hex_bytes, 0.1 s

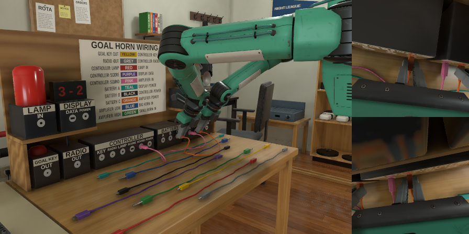R 108 309 1296, -42 87 26, 67 11 73, 11. L 22 309 1197, -30 87 39, 66 -10 74, 11. Base. Camera 359, 0 19 98, 100 0 0

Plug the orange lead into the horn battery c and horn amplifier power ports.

800800800800800800FFF800800800800800800FFF800800800
